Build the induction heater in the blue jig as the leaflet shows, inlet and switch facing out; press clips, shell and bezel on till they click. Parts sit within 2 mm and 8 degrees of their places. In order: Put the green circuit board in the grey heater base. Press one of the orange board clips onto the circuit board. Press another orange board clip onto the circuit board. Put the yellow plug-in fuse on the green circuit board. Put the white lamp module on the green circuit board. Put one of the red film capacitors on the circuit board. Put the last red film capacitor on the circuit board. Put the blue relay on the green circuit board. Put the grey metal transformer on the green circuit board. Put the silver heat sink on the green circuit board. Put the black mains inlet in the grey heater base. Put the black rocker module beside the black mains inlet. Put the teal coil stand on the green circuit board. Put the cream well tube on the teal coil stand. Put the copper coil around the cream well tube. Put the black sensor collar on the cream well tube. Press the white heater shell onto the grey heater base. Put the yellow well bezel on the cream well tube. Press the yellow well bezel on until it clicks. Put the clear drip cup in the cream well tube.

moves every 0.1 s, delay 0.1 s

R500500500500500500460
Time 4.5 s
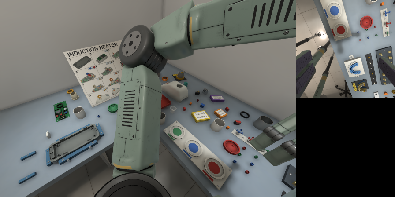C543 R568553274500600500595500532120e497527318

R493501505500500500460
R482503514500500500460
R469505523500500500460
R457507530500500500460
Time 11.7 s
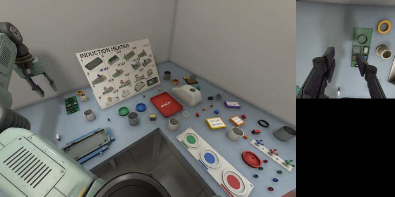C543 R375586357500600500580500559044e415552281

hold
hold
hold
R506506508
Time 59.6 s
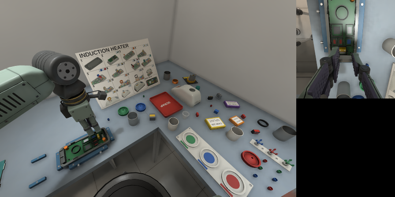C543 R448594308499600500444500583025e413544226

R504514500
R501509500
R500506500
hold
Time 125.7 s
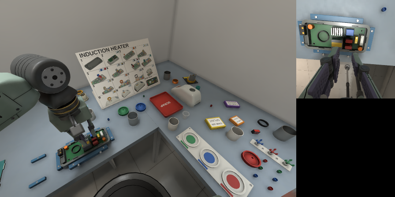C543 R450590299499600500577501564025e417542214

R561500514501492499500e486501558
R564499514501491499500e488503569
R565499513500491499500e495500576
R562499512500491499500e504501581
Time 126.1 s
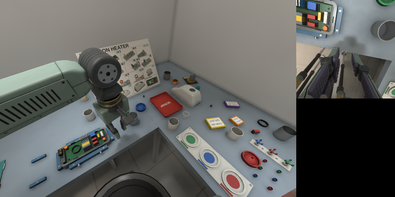C543 R480590305499600500568501574025e412540247

R564499511500491499500e513502585
R564499511500491499500e523501584
R564499510500490499500e533502582
R563499509501490499500e540503576
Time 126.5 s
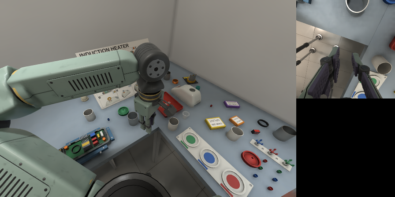C543 R507589310499600499557501582025e422540284

R563499509501490499500e548506571
R565499508501490499500e555503563
R564500507500490499500e558502552
R564499506500490499500e560505546
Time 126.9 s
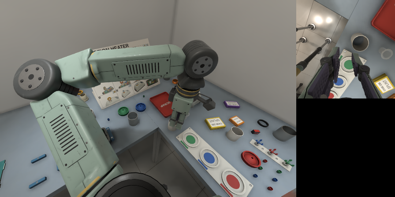C543 R532589313499600500546501589025e439540305

R564499505501491499500e562503537
R565499505501491499500e565505532
R564499504501491499500e563501522
R564499503501491499500e562496513
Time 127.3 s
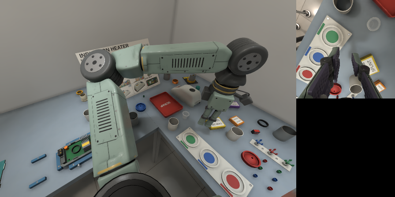C543 R563588315499600499531501595025e474541324

R564499503501491499500e564506512
R565500503501492499500e565509508
R564502502500492499500e562504500
R564502501501493499500
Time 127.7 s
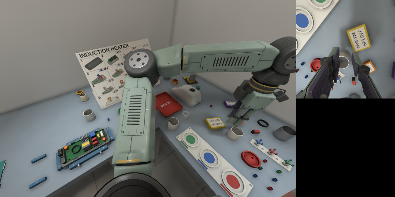C543 R587588315499600499521501598025e496543327

R562504500501493499500
R558508500501494499500
R550512500501495499500
R535516500501496499500
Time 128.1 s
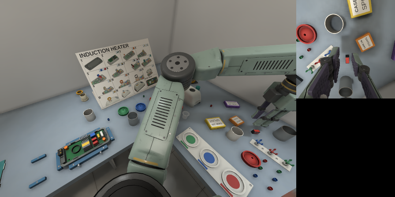C543 R612590315499600499511501599025e522544323

R521517501
R509514502
R503509501
hold
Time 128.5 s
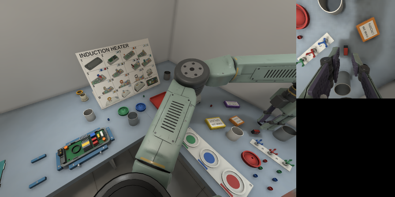C543 R620596315499600500509500600025e531547321

hold
R500500501
hold
R501502500
R504510500
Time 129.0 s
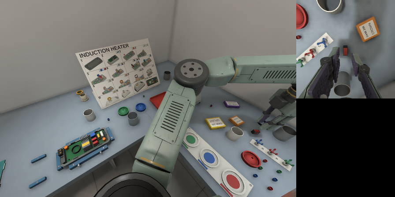C543 R620597315500600500509500600025e531547321

R507518499
R508520499
R507518500
R504516500
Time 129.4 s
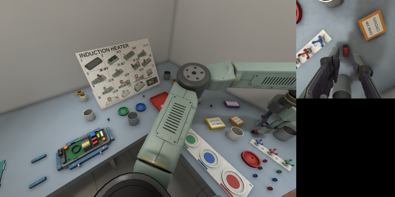C543 R624605315500600500509500600025e534551321

R501514500
R500510500
R500506500
R500503500
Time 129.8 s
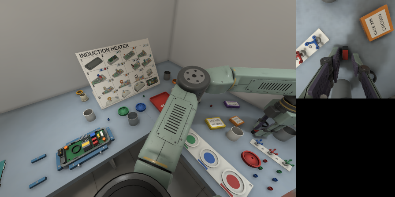C543 R624609315500600500509500600025e534553322

hold
hold
R500500500500500500485
hold
hold
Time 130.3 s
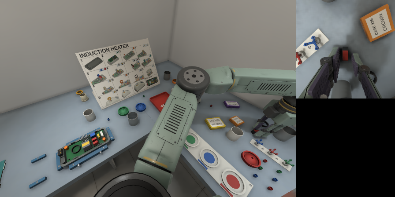C543 R624610315500600500509500600024e534554322

hold
hold
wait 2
R500500500500500500497
hold
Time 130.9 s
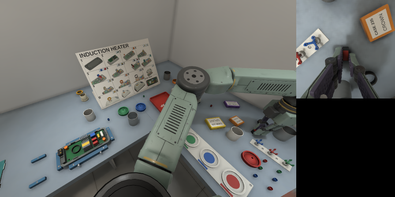C543 R624610315500600500509500600012e534554322

hold
hold
hold
R500487500
R498473500
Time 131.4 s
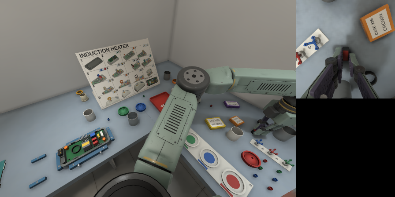C543 R624610315500600500509500600011e534554322

R488460502500502500500
R475456504500504500500
R459462507500505500500
R447475508500506500500
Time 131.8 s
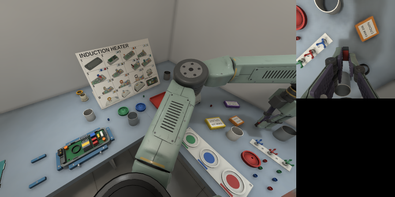C543 R618594316500600500512500599011e529546321

R439485508499507500500
R437492506499507501500
R437497505500507501500
R437500504500508501500
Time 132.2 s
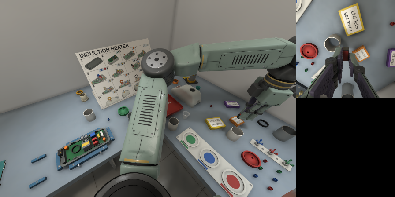C543 R594586319501600500521500598011e505542326

R435501502499509501500
R436501501499508501500e441512498
R436500499499508501500e441515494
R436500498499509501500
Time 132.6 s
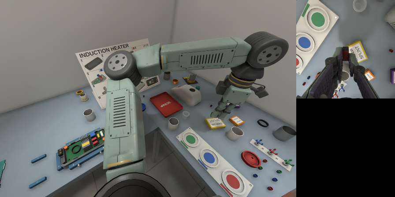C543 R566586320501600501533499594011e478545327

R437501496499509501500e442510481
R435501494500509501500e438503471
R436500492500509501500e439496461
R436500491499510501500e441498455
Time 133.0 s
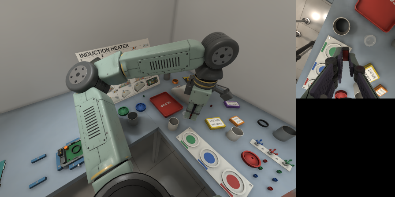C543 R539586318501600501545499589011e451549319

R438500490499509501500e446502451
R438501489499509501500e448503444
R438500487499510501500e452497432
R437500485499510501500e457497424
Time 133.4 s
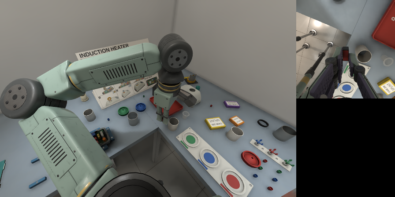C543 R512586314501600501557499582011e426550297

R438500483499509501500e465503423
R439500483500509501500e474501418
R439500481500509501500e484496410
R439500479499508501500e494495410
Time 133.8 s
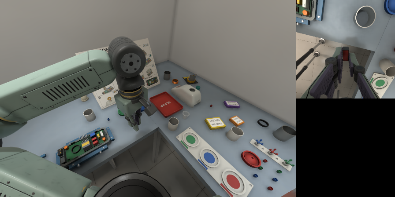C543 R485586307501600500568499573011e410550263

R440500479499508501500e503498417
R440500479499508500500e510500423
R440500477500507500500e517500429
R442501476500507501500e522497436
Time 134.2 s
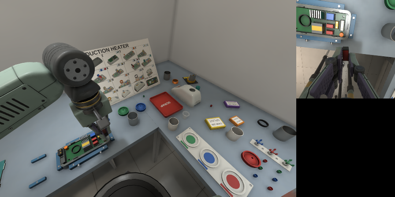C543 R459586298501600500576499564011e410550226

R441504475500507501500e526495443
R443508476500505501500e523501454
R450516478500503501500e520503465
R460524482e514508475
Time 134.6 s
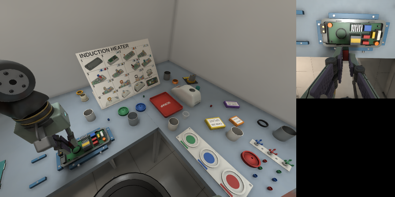C543 R434588288501600500582499557011e420550201

R477529490e505513486
R492529497e500512494
R499520501e498509498
R500510501e498505500
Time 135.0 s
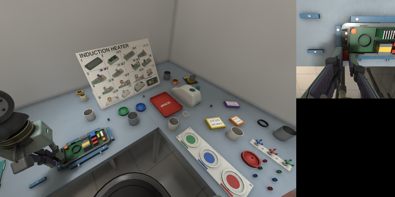C543 R423599283501600500583499556011e423555194

R500504501
hold
hold
hold
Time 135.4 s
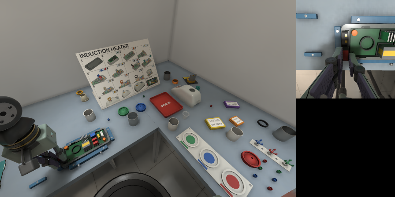C543 R423602283500600500583500556011e423556194

R499500500
R497501501
R498503501
R499503501
R500504500
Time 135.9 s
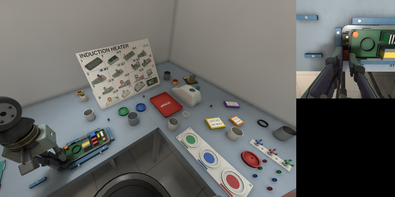C543 R422603283500600500583500556011e422557194

R500505500
R500505500
R500505500
hold
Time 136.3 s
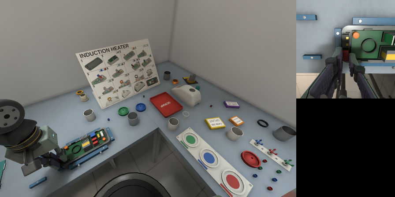C543 R422605283500600500583500556011e422558194

R500501500
hold
hold
R500501500500500500506
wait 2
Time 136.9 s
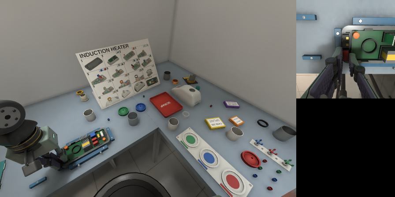C543 R422605283500600500583500556013e422558194

hold
hold
hold
R500492500500500500520
R500484500
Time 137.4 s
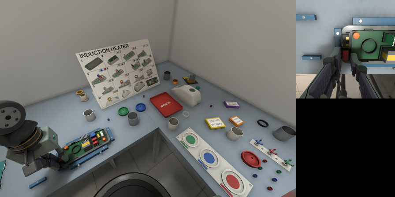C543 R422605283500600500583500556018e422558194

R500481500
R503481502
R518480513
R535480525500499500500e494473527
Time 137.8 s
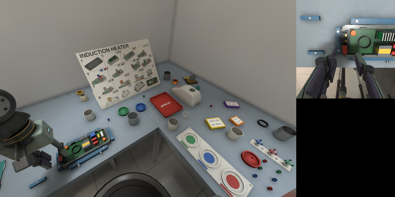C543 R424597284500600500583500556038e423555195

R545485532e493468536
R549492535500498500500e489474543
R551497535e483487552
R551498536500498499500e480496560
